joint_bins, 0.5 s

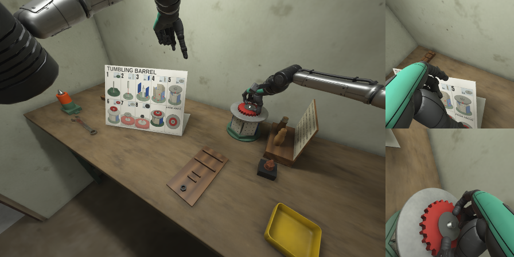R joints 101 44 -104 70 86 -43 9, 679 -262 134, 8 -8 -99, 94 34 5, 26, tips 17 19 106, 16 76 108, 6 43 68, -10 42 60, -22 40 55. L joints 115 9 -90 47 72 -78 71, 694 49 368, 14 -21 -97, -89 -46 -3, 64, tips 15 7 124, 15 -99 125, 6 -44 74, -10 -41 66, -21 -39 59. Torso joints 282. Base. Head 0 36. Camera 125 0 495, 76 0 -66, 0 -100 0

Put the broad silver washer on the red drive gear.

128 128 128 128 128 128 128 82 127 125 128 128 132 130 128 128 128 128 128 128 128 128 128 128 128 128 128 128 128 128 77 128 115 128 128 143 128 128 128 128 128 128 128 128 128 128 128 128 128 128 128 128
